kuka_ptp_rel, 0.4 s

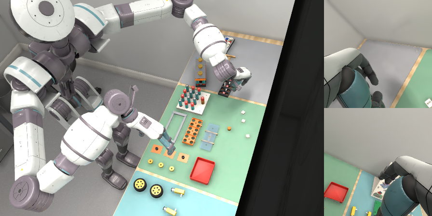R joints 101 48 -66 126 -120 97 -110, 628 -121 408, 0 0 -100, 100 0 0, 119, tips 21 -14 152, 30 130 154, 6 130 155. L joints 94 58 -91 94 49 -95 109, 720 475 129, -10 3 -99, -32 -95 0, 6, tips 24 -39 133, 26 -77 135, 8 -54 93. Torso joints 513. Base. Camera 1128 -562 1558, -40 42 -82, 83 54 -14

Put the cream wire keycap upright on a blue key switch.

R: PTP_REL {A1 0.06, A2 -0.05, A3 0.01, A4 0.08, A5 0.01, A6 0.10, A7 0.08}
L: PTP_REL {A1 -3.47, A2 -10.60, A3 0.21, A4 -11.84, A5 2.06, A6 -2.80, A7 8.45}
L: GRIP(6.6)
